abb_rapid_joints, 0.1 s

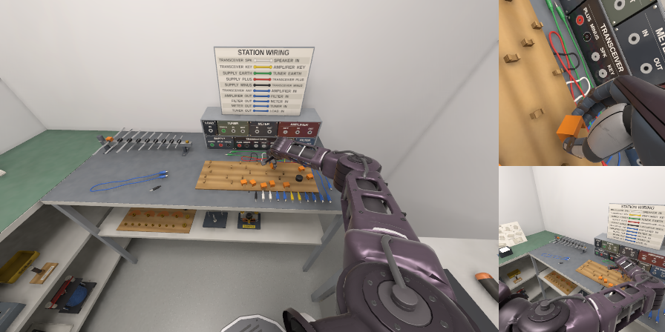R joints 68 56 -83 68 49 -48 33, 599 -424 923, -3 -24 -97, 99 -16 1, 22, tips 13 23 105, 20 57 105, 6 57 106, -8 33 50, -18 34 44. Torso joints 726. Base. Head -28 42. Camera 125 -42 1453, 65 -35 -67, -47 -88 0
MoveAbsJ [68.4,55.9,-82.8,68.1,49.5,-48.1,33.3], vmax, fine, tool0;
g_MoveTo 21.5;
Set_thumb [12.8,22.6,104.8];
Set_index [19.8,56.9,104.9];
Set_middle [5.9,56.5,105.6];
Set_ring [-7.8,33.4,49.6];
Set_little [-18.0,34.3,44.3];
Set_torso [725.7];
Set_base [0.0,0.0,0.0];
Set_head [-28.1,42.1];

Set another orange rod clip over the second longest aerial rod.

MoveAbsJ [67.4,54.4,-79.5,64.1,55.4,-47.3,42.4], vmax, fine, tool0;
g_MoveTo 6.8;
Set_thumb [13.4,35.1,101.6];
Set_index [19.0,52.0,103.9];
Set_middle [5.5,48.8,102.8];
Set_ring [-8.4,33.9,48.7];
Set_little [-17.8,34.4,43.7];
Set_head [-27.9,42.1];
